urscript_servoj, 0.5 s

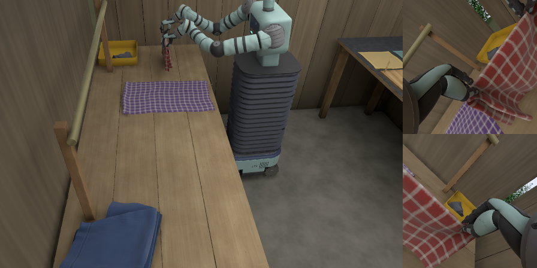R joints 38 33 -1 97 48 -89 45, 620 -318 1001, 28 0 -96, 96 -7 28, 0, tips 10 31 104, 18 39 104, 3 41 106. L joints 79 8 -56 64 44 -81 77, 621 -111 999, 27 0 -96, -93 27 -26, 0, tips 16 -35 103, 19 -48 105, 3 -42 105. Torso joints 269. Base. Camera 711 1752 1893, -14 -74 -66, -99 15 4
servoj([0.6647, 0.5806, -0.0091, 1.6885, 0.8379, -1.5501, 0.7808]) # right
rq_move(255) # right
set_thumb([0.010, 0.031, 0.104]) # right
set_index([0.018, 0.039, 0.104]) # right
set_middle([0.003, 0.041, 0.106]) # right
servoj([1.3875, 0.1356, -0.9741, 1.1255, 0.7749, -1.4058, 1.3495]) # left
rq_move(255) # left
set_thumb([0.016, -0.035, 0.103]) # left
set_index([0.019, -0.048, 0.105]) # left
set_middle([0.003, -0.042, 0.105]) # left
set_torso([0.269])
set_base([0.000, 0.000, 0.0000])

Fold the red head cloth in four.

servoj([0.6147, 0.5574, -0.0432, 1.6108, 0.7078, -1.3156, 0.6955]) # right
set_thumb([0.017, 0.066, 0.084]) # right
set_index([0.014, 0.015, 0.088]) # right
set_middle([0.005, 0.026, 0.097]) # right
servoj([1.3463, 0.1002, -1.0347, 1.0278, 0.6225, -1.2610, 1.3681]) # left
set_thumb([0.018, -0.068, 0.083]) # left
set_index([0.016, -0.025, 0.093]) # left
set_middle([0.005, -0.029, 0.097]) # left
set_base([0.000, 0.000, -0.0004])
